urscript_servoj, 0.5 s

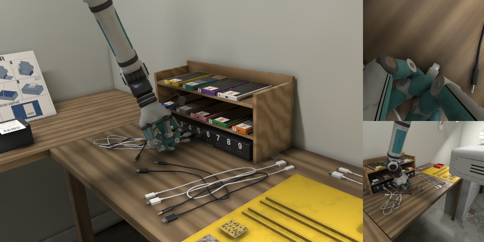R joints -24 65 90 130 -36 70, 599 112 10, 17 -42 -89, -98 1 -19, 11, tips 0 -9 132, -21 7 90, 10 14 131, 14 1 116, 11 -10 115. Torso joints 808. Base. Camera 159 -779 459, 45 82 -34, 86 -50 -7
servoj([-0.4115, 1.1362, 1.5750, 2.2767, -0.6362, 1.2211])
rq_move(237)
set_thumb([0.000, -0.009, 0.132])
set_index([-0.021, 0.007, 0.090])
set_middle([0.010, 0.014, 0.131])
set_ring([0.014, 0.001, 0.116])
set_little([0.011, -0.010, 0.115])
set_torso([0.808])
set_base([0.000, 0.000, 0.0000])

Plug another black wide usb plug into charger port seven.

servoj([-0.4177, 1.1607, 1.5226, 2.3023, -0.6530, 1.1822])
rq_move(254)
set_thumb([0.000, -0.005, 0.128])
set_index([-0.020, 0.007, 0.093])
set_middle([0.007, 0.011, 0.128])
set_ring([0.013, -0.005, 0.111])
set_little([0.013, -0.005, 0.110])
